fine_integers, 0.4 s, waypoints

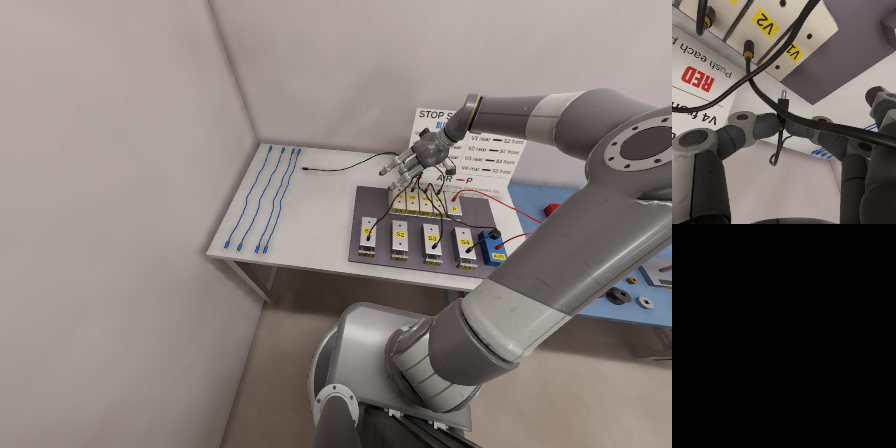R 652 54 969, 14 39 -91, -73 66 17, 4, tips 0 -17 160, 30 95 176, 0 11 161, -30 94 176. Base. Head 13 57. Camera 9 172 1547, 53 12 -84, 22 -98 0
65230,5362,96907,-11062,25932,4429,418,0,-1656,15976,3034,9480,17617,0,1093,16056,-3034,9406,17619,0,0,0,2196,9966

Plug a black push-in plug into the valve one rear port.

65404,5866,92735,-10488,24273,5001,0,0,294,14593,3034,9516,17595,0,-1779,13959,-3034,9416,17610,-7,-1,2,2193,9966
